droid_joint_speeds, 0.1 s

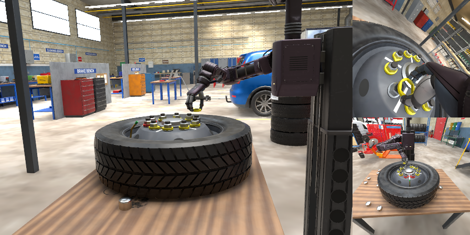R joints 69 45 -71 123 58 -71 36, 458 -51 276, 0 -1 -100, 76 64 0, 37, tips 13 13 105, 20 64 105, 5 63 105, -8 35 48, -18 35 44. Torso joints 697. Base. Camera 328 1260 463, 17 -97 -17, -99 -16 -3

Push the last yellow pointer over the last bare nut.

[-0.07, -0.06, -0.04, 0.01, -0.12, 0.00, 0.07, 0.72, 0.000, 0.000, 0.000, 0.000, 0.000, 0.000, 0.000, 0.000, 0.000, 0.000, 0.000, 0.000, 0.000, 0.000, 0.000, 0.000, 0.000, 0.000, 0.00]
